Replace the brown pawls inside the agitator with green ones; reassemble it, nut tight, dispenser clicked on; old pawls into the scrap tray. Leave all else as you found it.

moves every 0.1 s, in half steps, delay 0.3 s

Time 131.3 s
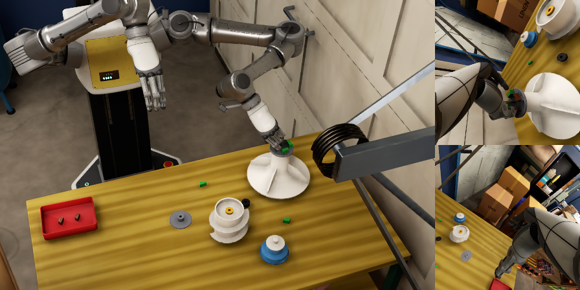C545 R459756554500600500532500405103t509490633i525612635m507613635r489613631e372742580 L549840592548586518463500593029t513481634i517418635m507453580r489457571e565800680

L498510502502504500500t501495500i500505500
L498516502t501495500
L498518502t501495500i500505500
L498516500t501496500i500505500
L498512500t501496500i500505500
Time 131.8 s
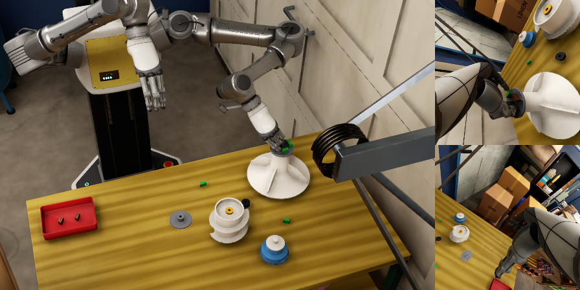C545 R459756554500600500532500405103t509490633i525612635m507613635r489613631e372742580 L549841592548586518465499594024t514478634i517421635m507453580r489457571e565801680

L498506502t501496500i500505500
Lt501496500i500505500
Lt501496500i500505500
Lt501496500i500505500
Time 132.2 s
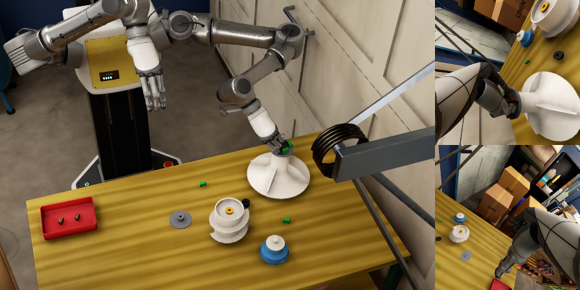C545 R459756554500600500532500405103t509490633i525612635m507613635r489613631e372742580 L549845592548586518465499594015t515472634i517428636m507453580r489457571e565803681

Lt501496500i500506500
Lt500499499i500502499
Lt500495499i501506498m500500499r500499499
Lt501491497i502510496m500500496r500500497
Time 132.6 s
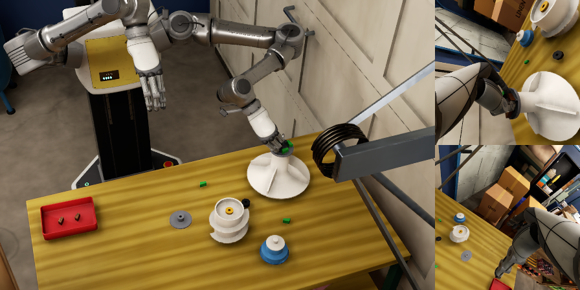C545 R459756554500600500532500405103t509490633i525612635m507613635r489613631e372742580 L549845592548586518465500594009t515468634i517432636m507453580r489457571e565803681

Lt501488497i502511497r500500497
Lt501489497m500500497r500500497
Lt500489497i501511497m500500497r500500497
Lt500490497m500500497r500500497
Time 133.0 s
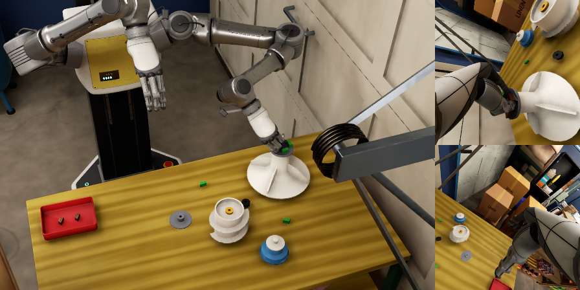C545 R459756554500600500532500405103t509490633i525612635m507613635r489613631e372742580 L549845592548586518465500594008t516467634i517434635m507452577r489457568e565803681

Lt500490497m500500497r500500497
Lt501490497m500500497r500499497
Lt501490497m500500497r500499497
Lt501490498m500500497
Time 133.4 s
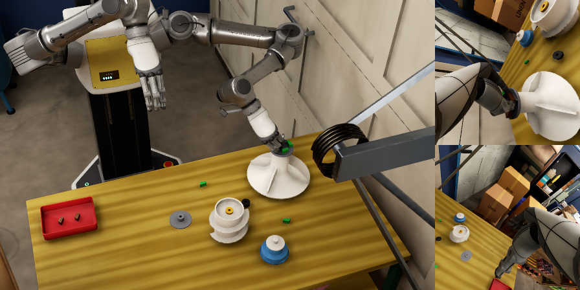C545 R459756554500600500532500405103t509490633i525612635m507613635r489613631e372742580 L549845592548586518465500594008t516467634i517434635m507452574r489457565e565803681

Lt500490498m500500497r500499498
Lt500490498m500500497
L497492504t500490497m500499498r500499499
L498486502t500489497r500498499e501488494
L498480502t500490497
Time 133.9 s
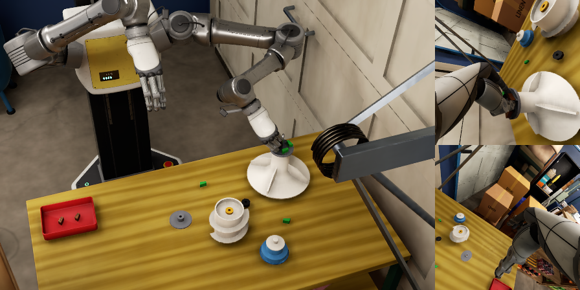C545 R459756554500600500532500405103t509490633i525612635m507613635r489613631e372742580 L549845592548586518465500594008t516467634i517434635m507452569r489455561e565803681

L496474501t500490497
L480476498500506500500t500490497
L451486488500514500500t500490497
L423496479500522500500t500490497
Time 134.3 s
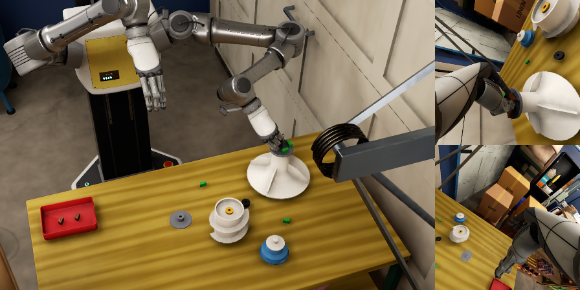C545 R459756554500600500532500405103t509490633i525612635m507613635r489613631e372742580 L549842592548586518465500594008t516467634i517434635m507451568r489453560e565800681

L403500473500526500500t500490497
L394504471500528500500t500490497
L390508468500530500500t500490497
L390510468500530500500t500490497e474524426
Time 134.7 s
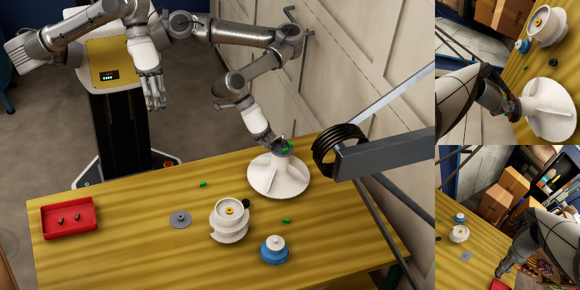C545 R459756554500600500532500405103t509490633i525612635m507613635r489613631e372742580 L539840589550586513476500597008t516467634i517434635m507451568r489453560e564803673

L390512470500530500500t500490498
L390510470500528500500t500490498
L390512470500528502500t500490497
L392514471500528502500t500490497
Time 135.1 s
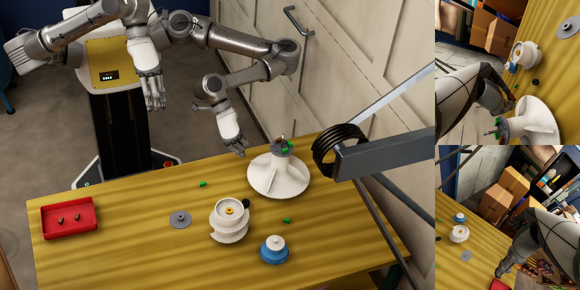C545 R459756554500600500532500405103t509490633i525612635m507613635r489613631e372743580 L517842582552586502496500600008t516467634i517434635m507451568r489453560e559808658

L392512469500530502500t500490497
L392514471500530500500t500490497e452518433
L392514471498528500500t500490497e448516435
L392516471498528502500t500490497e448518441
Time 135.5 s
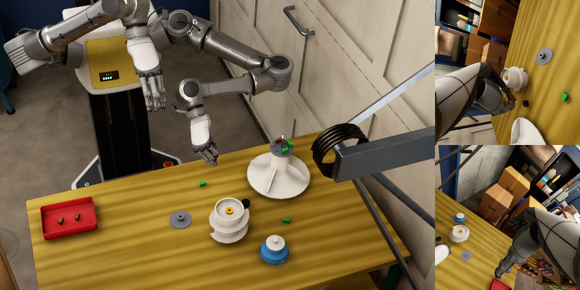C545 R459756554500600500532500405103t509490633i525612635m507613635r489613631e372742580 L494845575551586492516499599008t516467634i517434635m507451568r489453560e549814642

L392518469500530502500t500490498
L394516469500530502500t500490498
L394518471500530502500t500490497
L394518471500530502500t500490497
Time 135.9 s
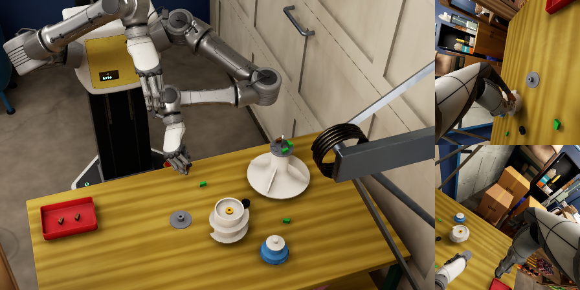C545 R459756554500600500532500405103t509490633i525612635m507613635r489613631e372742580 L472849568548586482536500593008t516467634i517434635m507451568r489453560e538817629

L396520471500528502500t499490497e437508455
L396520469498528502500t499490497
L396520469498530502500t499490497
L396522469500530502500t499490497
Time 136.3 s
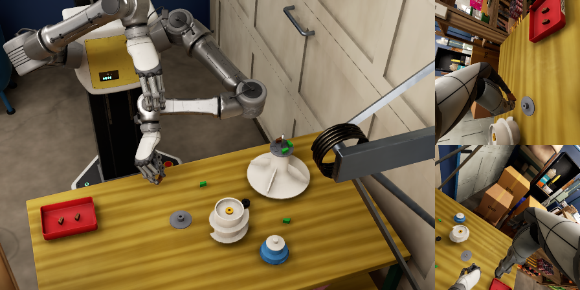C545 R459756554500600500532500405103t509490633i525612635m507613635r489613631e372742580 L450853561543586472555499584008t516467634i517434635m507451568r489453560e525820619

L396524469500530502500t499490497
L398524470500530502500t499490498
L398526470499530504500t499490498e436508475
L400528470499530504500t499490497e435506477
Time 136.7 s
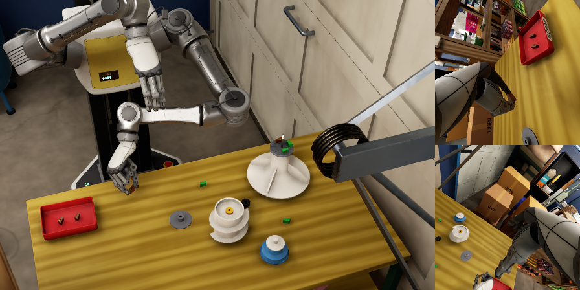C545 R459756553500600500532500405103t509490633i525612635m507613635r489613631e372742580 L428857554537586464570499571008t516467634i517434635m507451568r489453560e511822611

L400530468497530504500t499490497
L408532472498530502500t499490497
L420534474500528502500t499490497
L437532479499526504500t499490497
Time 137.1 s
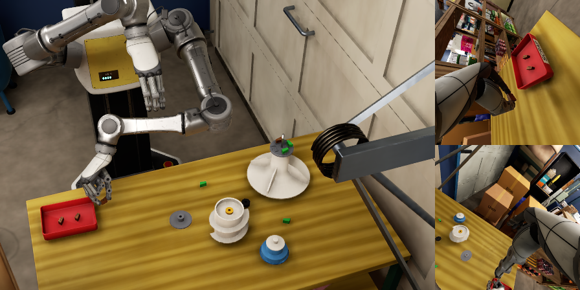C545 R459756553500600500532500405103t509490633i525612635m507613635r489613631e372742580 L407863548528586458584500555008t516467634i517434635m507451568r489453560e496823606

L458528486499524504500t499490497i502512496
L477520493500518502500t499490498
Lt499490498
L500500500t499489498i502511497
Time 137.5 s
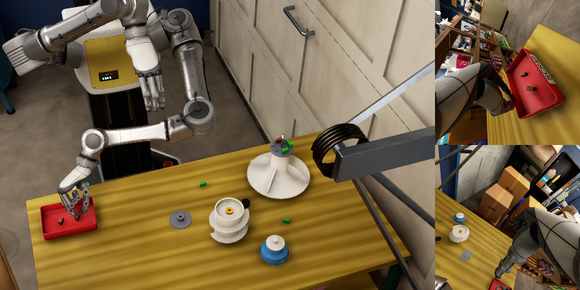C545 R458756553500600500532500405103t509490633i525612635m507613635r489613631e372742580 L390870543519586453593500538008t516467634i517434635m507451568r489453560e486825604

Lt499489497
Lt499489497
Lt499489497
L502498502t499489497
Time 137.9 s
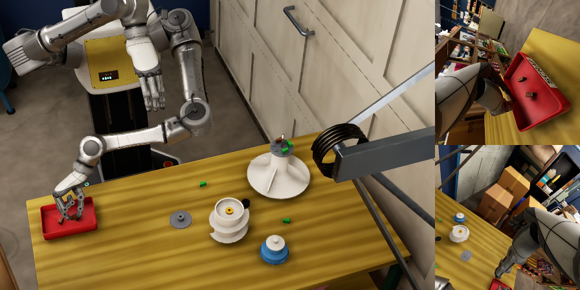C545 R459756553500600500532500405103t509490633i525612635m507613635r489613631e372742580 L388872542516586452595500532009t516468634i517434635m507451568r489453560e486825604

L504498503t499489497
Lt499490497
L504500503t499490497
Lt499490497
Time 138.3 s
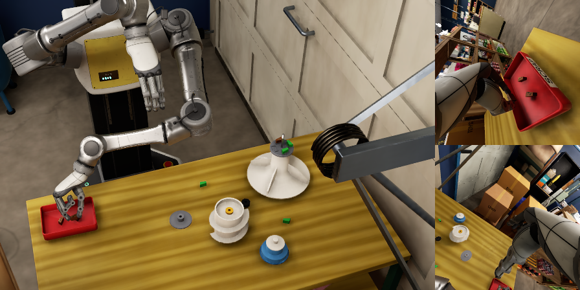C545 R459756553500600500532500405103t509490633i525612635m507613635r489613631e372742580 L388872542516586452595501533008t516467634i517434636m507451568r489453560e486825604

Lt499489497
L500498502t499489497
L498506502t499489497
L496516499498500500500t499489497
L498530500t499489497
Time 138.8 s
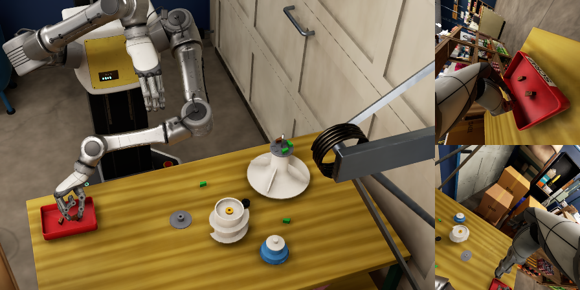C545 R459756553500600500532500405103t509490633i525612635m507613635r489613631e372742580 L389873542516586452595501533009t516468634i517434636m507451568r489453560e486826604

L500536502t499489497
L502534502t499489497
L502524502t499489497
L500512502t499489497
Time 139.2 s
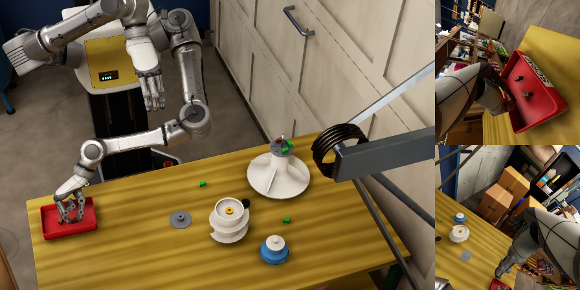C545 R459756553500600500532500405103t509490633i525612635m507613635r489613631e372742580 L388878541516586451595501533009t516468634i517434636m507451568r489453560e485829605

Lt499489497
Lt499489497
L502498502t499489497
Lt499492498i501508497
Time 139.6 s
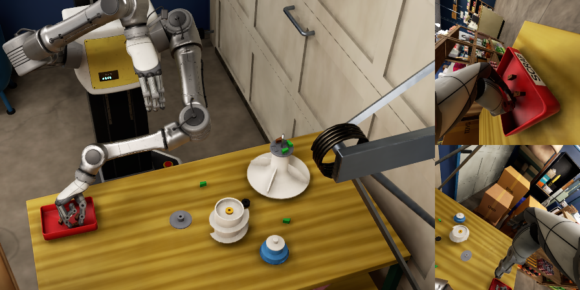C545 R459756553500600500532500405103t509490633i525612635m507613635r489613631e372742580 L388882541516586451595501533009t516468634i517434636m507451568r489453560e485832606

Lt500497499i500503499
Lt500501500i500499500
hold
Lt500501500i500499500
Lt500501500i500499500
